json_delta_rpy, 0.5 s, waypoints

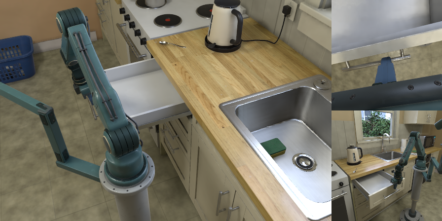R 310 343 844, 13 -12 -98, -71 -71 0, 0. Camera -512 -380 1731, 67 31 -67, 40 -92 -3

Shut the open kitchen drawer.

{"arm": {"position": {"x": 10.1, "y": -9.4, "z": -0.3}, "rotation": {"roll": -1.8, "pitch": -1.6, "yaw": 0.0}, "grip": 0.01}}
